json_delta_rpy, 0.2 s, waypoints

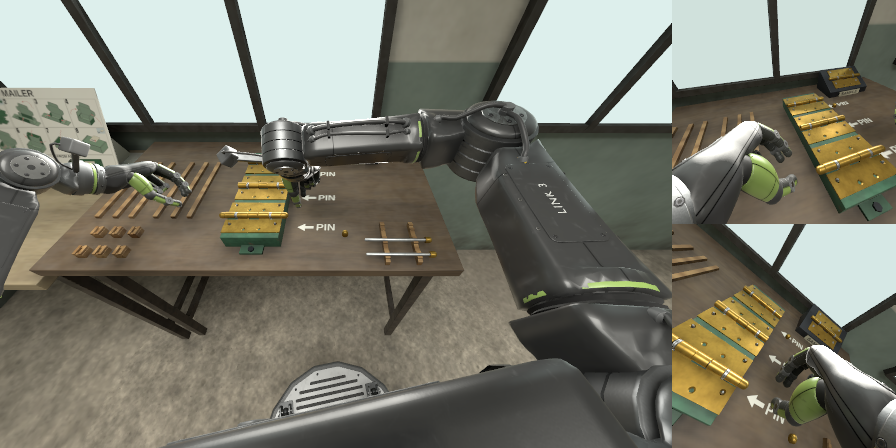R 514 6 937, -1 0 -100, 98 -18 -1, 22, tips 15 28 125, 23 65 126, 7 65 125, -10 40 66, -22 39 59. L 563 292 941, -9 -56 -82, -98 18 -1, 25, tips 15 -27 124, 24 -67 125, 6 -67 126, -10 -40 66, -22 -39 60. Base. Head -10 50. Camera 99 -11 1319, 63 -12 -77, -18 -98 0

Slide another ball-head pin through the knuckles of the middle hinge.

{"right": {"position": {"x": -1.3, "y": -1.0, "z": 0.6}, "thumb": {"thumb_x": -0.5, "thumb_y": 0.0, "thumb_z": 0.1}, "index": {"index_x": 0.0, "index_y": -0.1, "index_z": 0.0}, "middle": {"middle_x": -0.5, "middle_y": -0.3, "middle_z": 0.1}, "ring": {"ring_x": 0.0, "ring_y": -0.1, "ring_z": 0.0}, "little": {"little_x": 0.4, "little_y": 0.0, "little_z": -0.2}}, "left": {"position": {"x": -1.2, "y": -1.2, "z": 1.1}, "thumb": {"thumb_x": 0.0, "thumb_y": -0.1, "thumb_z": 0.0}, "index": {"index_x": -0.1, "index_y": 0.2, "index_z": 0.0}, "middle": {"middle_x": 0.0, "middle_y": -0.1, "middle_z": 0.0}, "ring": {"ring_x": 0.0, "ring_y": 0.1, "ring_z": -0.1}, "little": {"little_x": 0.4, "little_y": 0.0, "little_z": -0.8}}, "base": {"forward": 3.6, "left": 3.6, "turn_left": -0.5}}
